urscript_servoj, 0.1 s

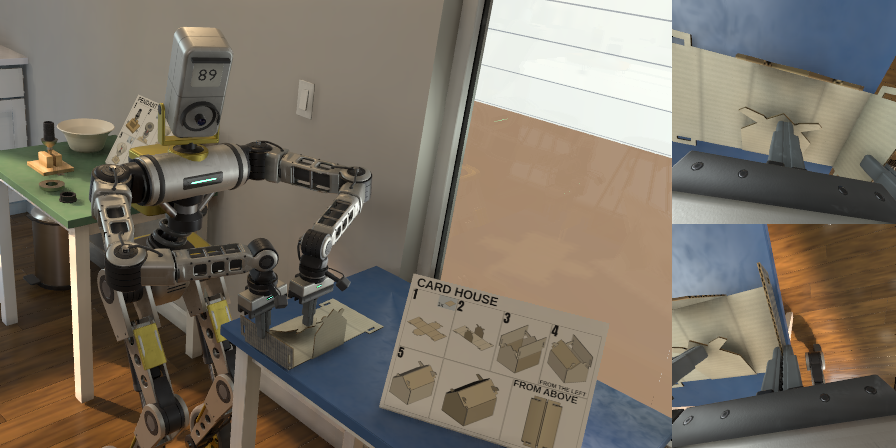R joints 76 25 -82 95 -100 88 -114, 440 -45 843, -1 11 -99, 6 -99 -11, 2. L joints 91 27 -103 94 -90 78 -109, 452 87 836, 0 0 -100, 6 -100 0, 0. Torso joints 351. Base. Camera 1525 -984 1747, -63 67 -39, 69 72 11
servoj([1.3242, 0.4317, -1.4280, 1.6590, -1.7461, 1.5295, -1.9940]) # right
rq_move(251) # right
servoj([1.5915, 0.4660, -1.7919, 1.6403, -1.5646, 1.3604, -1.9072]) # left
rq_move(255) # left
set_torso([0.351])
set_base([0.000, 0.000, 0.0000])

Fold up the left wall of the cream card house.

servoj([1.3227, 0.4447, -1.4282, 1.6649, -1.7467, 1.5291, -2.0019]) # right
rq_move(255) # right
servoj([1.6305, 0.4509, -1.7577, 1.5732, -1.5134, 1.4136, -1.9694]) # left
set_base([0.000, 0.000, 0.0002])
